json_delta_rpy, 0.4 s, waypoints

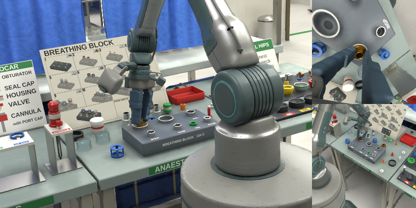R 512 117 77, -12 18 -98, -58 79 21, 23. Base. Camera -941 559 673, 89 -31 -34, -35 -93 -6

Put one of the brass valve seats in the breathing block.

{"arm": {"position": {"x": -0.6, "y": -0.9, "z": 0.9}, "rotation": {"roll": -0.1, "pitch": 0.1, "yaw": 0.0}, "grip": 0.42}, "base": {"forward": 0.2, "left": 0.0, "turn_left": 0.0}}
